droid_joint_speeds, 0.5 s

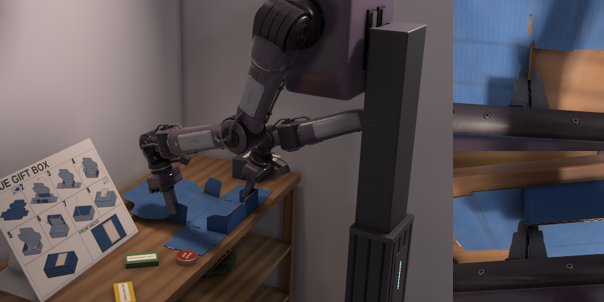R joints -22 3 -25 97 22 -55 -4, 362 -97 839, 33 4 -94, -12 99 0, 2. L joints 20 -7 -5 55 -1 -92 16, 472 128 844, -29 -3 -96, -13 99 0, 2. Torso joints 927. Base. Camera -600 1415 1642, 53 -77 -35, -82 -57 0

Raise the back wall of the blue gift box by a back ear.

[0.01, 0.00, 0.00, -0.01, 0.00, 0.00, 0.00, 1.00, -0.61, 0.27, -0.42, 0.88, 0.16, 0.44, 0.19, 1.00, 0.000, 0.000, 0.000, 0.000]
